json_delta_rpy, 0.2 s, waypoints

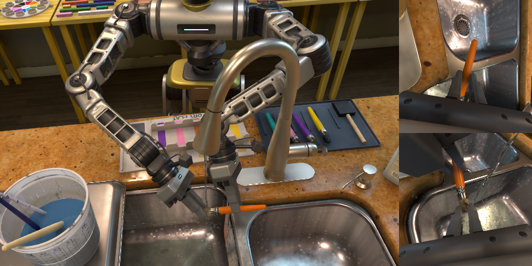R 599 46 896, 37 69 -62, 92 -17 36, 12. L 600 130 929, 54 28 -79, 84 -21 50, 16. Base. Camera 1045 102 1626, -70 -8 -71, -8 100 -4

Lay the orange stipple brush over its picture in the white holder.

{"right": {"position": {"x": -18.1, "y": -6.3, "z": 22.0}, "rotation": {"roll": 0.0, "pitch": 0.1, "yaw": 0.3}, "grip": 0.00}, "left": {"position": {"x": -18.2, "y": -7.2, "z": 22.1}, "rotation": {"roll": -0.1, "pitch": 0.1, "yaw": -0.1}, "grip": 0.00}, "base": {"forward": -0.2, "left": 0.0, "turn_left": 0.0}}
